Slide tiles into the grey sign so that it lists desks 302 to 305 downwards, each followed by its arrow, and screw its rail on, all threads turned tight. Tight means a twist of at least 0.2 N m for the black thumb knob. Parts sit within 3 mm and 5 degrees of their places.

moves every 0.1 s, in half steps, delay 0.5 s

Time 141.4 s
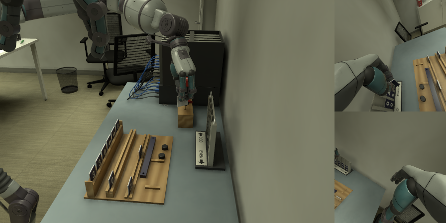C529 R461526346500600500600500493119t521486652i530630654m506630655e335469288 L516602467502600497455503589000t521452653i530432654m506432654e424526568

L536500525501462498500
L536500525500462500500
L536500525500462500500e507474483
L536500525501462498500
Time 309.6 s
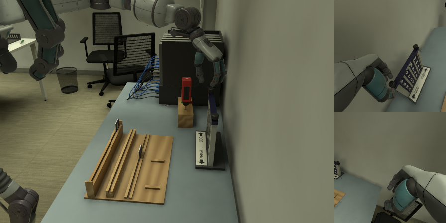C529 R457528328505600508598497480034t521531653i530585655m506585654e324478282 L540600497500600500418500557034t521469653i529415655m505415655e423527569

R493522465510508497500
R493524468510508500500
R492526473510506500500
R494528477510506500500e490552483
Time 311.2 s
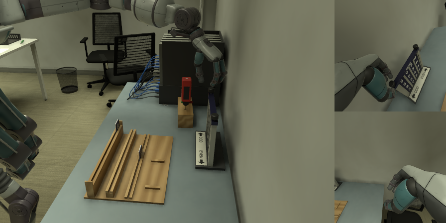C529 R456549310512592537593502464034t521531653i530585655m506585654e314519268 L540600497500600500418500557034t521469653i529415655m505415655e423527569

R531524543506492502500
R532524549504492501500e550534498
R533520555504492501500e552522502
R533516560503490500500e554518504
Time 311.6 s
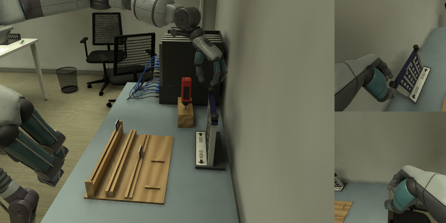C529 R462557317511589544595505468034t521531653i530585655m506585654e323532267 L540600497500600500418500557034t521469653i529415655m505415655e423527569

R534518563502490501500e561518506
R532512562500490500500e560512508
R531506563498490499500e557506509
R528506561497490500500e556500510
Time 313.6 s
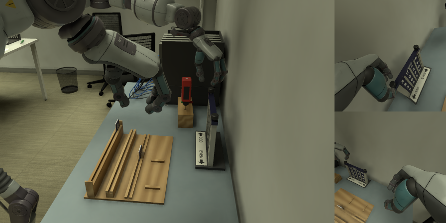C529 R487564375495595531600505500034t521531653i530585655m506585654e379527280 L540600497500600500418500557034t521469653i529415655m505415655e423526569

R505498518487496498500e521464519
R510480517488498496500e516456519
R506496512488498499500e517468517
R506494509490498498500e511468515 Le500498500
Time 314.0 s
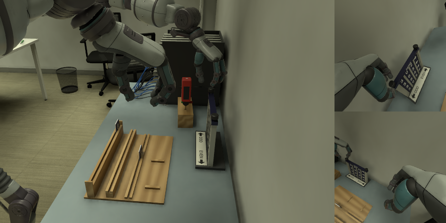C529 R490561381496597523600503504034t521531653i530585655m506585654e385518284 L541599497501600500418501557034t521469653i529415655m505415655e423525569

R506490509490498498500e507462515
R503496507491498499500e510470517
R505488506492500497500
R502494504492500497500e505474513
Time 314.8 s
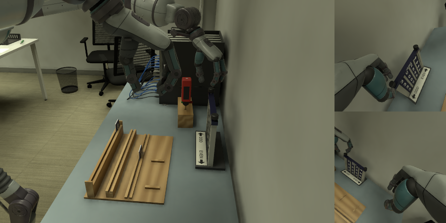C529 R492559385498600507600501506034t521531653i530585655m506585654e391505291 L540600497500600500418500557034t521469653i529415655m505415655e423525569

R501496498496498499500e503490507
Re501490506
R500498500
hold
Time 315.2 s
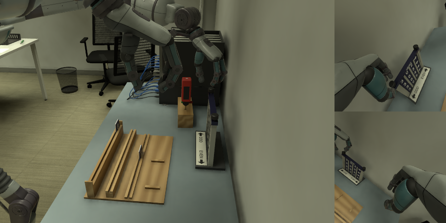C529 R493557385500600502600500506034t521531653i530585655m506585654e392500294 L540600497500600500418500557034t521469653i529415655m505415655e423525569

hold
R505500506
R512498514 L500500500500498500500
R524498529 L502500501500496500500
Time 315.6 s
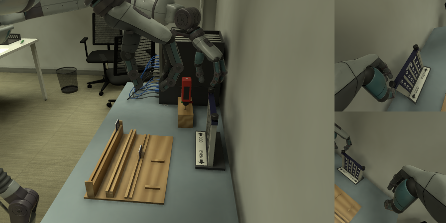C529 R493557385500600500600500507034t521531653i530585655m506585654e392498294 L540600497500600500418500557034t521469653i529415655m505415655e423525569

R535500541 L503502500500494500500
R547502558 L503502500500492500500
R558504570e563486564 L503502500500492500500
R564510576e566484573 L506500499500490500500
R564518576 L506500499500488500500
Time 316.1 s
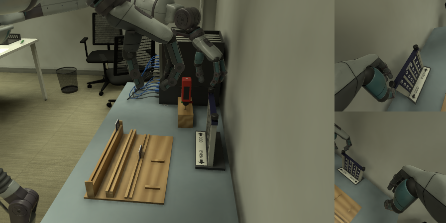C529 R495556387500600500600500507034t521531653i530585655m506585654e395497297 L540600497500600500417500556034t521469653i529415655m505415655e423525569

R560532574 L504500498500486500500
R557544572 L504502498500484500500
R557552569e558522570 L507502497498482499500
R556558566e554522570 L507502497498482499500
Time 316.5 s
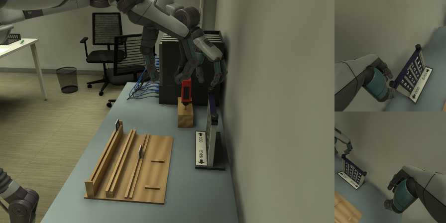C529 R504557398499600500600501507034t521531653i530585655m506585654e404496306 L541600497500600500414500552034t521469653i529415655m505415655e423524569

R553562564e549526569 L506502499500482500500
R551566560 L506500499500484500500
R549568559500498497500 L506500499501484498500
R549570556 L504500498501486498500
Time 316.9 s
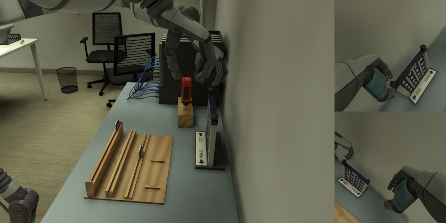C529 R518564416499600500600501507034t521531653i530585655m506585654e421498326 L542600496500600500409500541034t521469653i529415655m505415655e424522567

R545574554e536544564 L502502497502488501500
R540574548e531542561 L503500500502490501500
R527566534e522540542 L503500500500494500500
R515560518e514534525 L500504500500496500500
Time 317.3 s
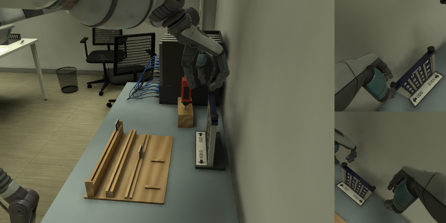C529 R528576428499600500600501507034t521531653i530585655m506585654e429503337 L543601496500600499405500530034t521469653i529415655m505415655e425521566

R507540505 L501500498500496500500
R501524498
L500498500500498500500
R498506499
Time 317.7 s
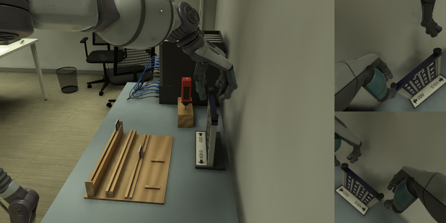C529 R538591440499600500600501508034t521531653i530585655m506585654e437512352 L544601496500600500402500521034t521469653i529415655m505415655e426519565

L500500500
hold
hold
hold
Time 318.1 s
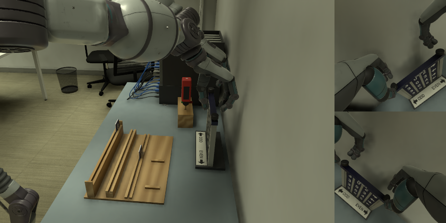C529 R540600442500600500600500508034t521531653i530585655m506585654e440518355 L544601496500600500402500519034t521469653i529415655m505415655e426519564

R503506500t500501500i500499500m500499500 L500506500t500498500i500501500m500501500
R506514499 L499516502t500495499i500503499m501502499
R504524501 L500526503t500499500i500501500m500501500
R504528501 L502530501t500501500
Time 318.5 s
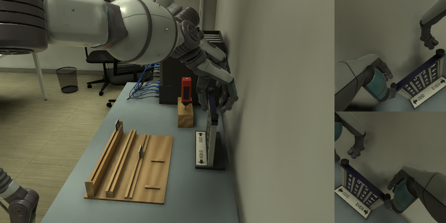C529 R540601442500600500600500508034t521531653i530585655m506585654e440518355 L544601496500600500402500518034t521469653i529415655m505415655e426519564

R503526500 L500526500
R501520498t500502500i500498500m500498500 L498520499t500500501i500501500m500502500e502502497
Rt500505500i500495500m500495500 Lt500496500i500504500m500505500
Rt500505500i500495500 L500500500i500505500m500505500
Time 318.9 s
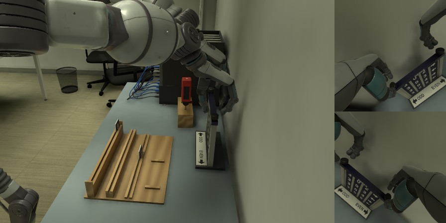C529 R540603442500600500600500508033t521531653i530584655m506585654e440519355 L544603496500600500402500518030t521466653i529417654m506416654e426520564

Rt500505500i500495500m500495500 Lt500495500m500505500
Rt500505500i500495500m500495500 Lt500496500i500505500m500505500
Rt500501500i500499500m500499500 Lt500496500i501500500
R500500500500506500500t500504499i500497499 L500500500500504500500t500499500i500501500m500500499
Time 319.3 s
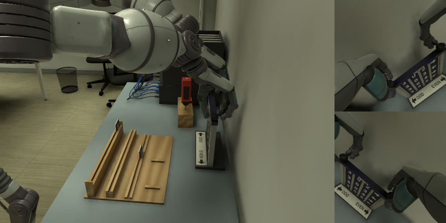C529 R541608442500600500600500508029t522533653i530582655m506582654e440523356 L544608496500600500402500518029t521467653i529417654m505418655e427521564

R500500500500524500500t500508497i500496498m500499499e505514511 L498502499500524500500t500496499i500503499m500500499
R502500501500544500500t501509497i500495498 L499502502500544500500t500495498i500505499m500501499
R503502502500554500500t500507498m500497499 L499502504500554500500
R502500504498556499500i500495499 L500500503500556500500t500495498m501503499
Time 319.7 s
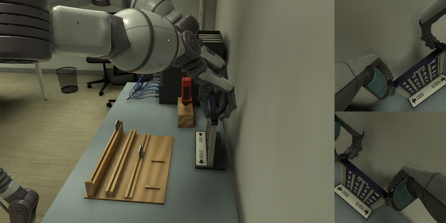C529 R541608442500600500600500508020t522537654i530577655m506578655e440523356 L544608496500600500402500518020t521462653i530421655m505423655e427521564

R502500501498558499500 L500500503500558500500t500494498i500504498e502576504
R503500500498560499500t501507498i500495499m500497499 L500500503499562502500i500505498e506592495
R502502501499562502500 L499502504499562502500t500492498m500503499e515590479
R503502500499568502500 L500500503499566502500e524582458
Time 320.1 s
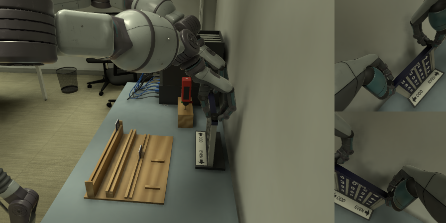C529 R541608442500600501598500481018t522539653i530577654m506578654e442525361 L544608496500600500410500544019t522461653i530422655m505423654e426526566

R503500500497576500500 L500500503502576501500e538576432
R503500500497580500500t500507499e506548607 L500502503502582501500t499494499i499504499e551564406
R502500501497556500500t500503500i500498500m500499500e502550574 L499502502500558503500t499498500i500502500m500501500
Rt500499500i500501500m500501500 Lt500501500i500501500m501500500
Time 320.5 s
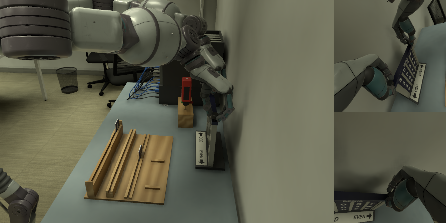C529 R541608442500600501580501440018t522539653i530577654m506578654e444526373 L544608496500600500438500578018t523461652i530423654m506423654e428543564

R497500500497486500500e501516481 L498502499503484502500i500499500m500499500
R498498503498460499500i500502500m500501500 L498502499502458501500t500501500m500499500
R497502500500442500500t500499500i500502500m500501500 L499502502500440500500t500501500i500498500m500498500
R499498502500430500500t500497500i500503500m500503500 L500498500500430500500t500502500i500498500m500498500
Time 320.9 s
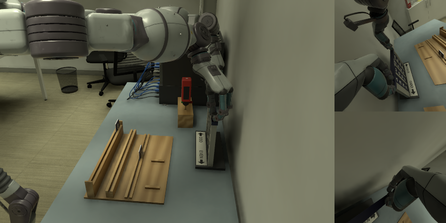C529 R542608442500600501541501409018t522539653i530576654m506578654e445534391 L544608497501600499485501599018t523461653i530422654m506423654e436555550

R497502500502426501500t500498500i500502500e489484407 L500500497498426499500i500498500
R496500499502426501500i500502500 L500498497500426497500t500501500
R497498498503430500500t500499500 L500498497500430497500
R497502498504432501500i500502500e485500424 L500500497500432497500e483510520
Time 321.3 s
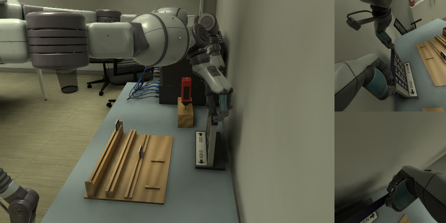C529 R542608442500600499561499421021t522538653i530578654m505579655e445535382 L544608497500600500461500592021t523462653i530421654m506421654e432556557

R500502497503428502500t500498500 L502500497500428497500i500501500e489540505
R501500498502424501500 L504500498498424499500e499540492
R498500499503422500500 L504500498501420498500m500499500
R500498497503426500500 L503496500501424498500t499501500
